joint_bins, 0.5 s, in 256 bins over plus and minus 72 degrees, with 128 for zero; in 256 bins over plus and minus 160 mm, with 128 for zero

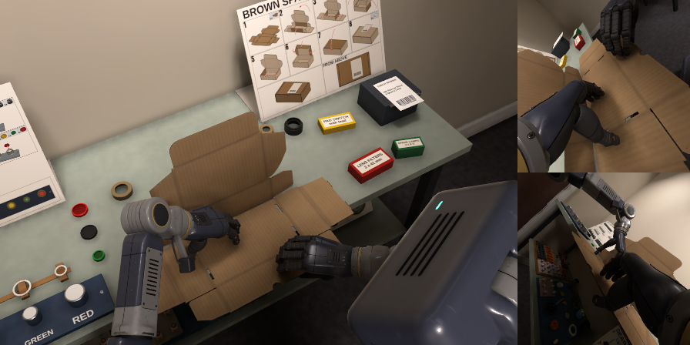R joints 85 56 -130 120 -15 -6 42, 402 -59 803, 54 37 -76, 39 69 61, 43, tips 15 18 125, 21 76 126, 4 76 126, -12 77 122, -28 79 109. L joints 28 57 -57 76 77 -83 -57, 526 66 816, 10 -1 -100, -1 100 -1, 89, tips 15 6 124, 21 -99 125, 4 -98 125, -12 -99 122, -28 -98 106. Torso joints 468. Base. Camera -47 258 1758, 57 -31 -76, -50 -87 -2

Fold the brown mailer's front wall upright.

126 128 130 127 129 127 128 113 128 129 128 128 128 128 128 128 128 128 128 128 128 128 128 128 128 128 128 128 128 128 230 128 126 129 128 128 128 128 127 128 128 128 128 128 128 128 128 128 128 128
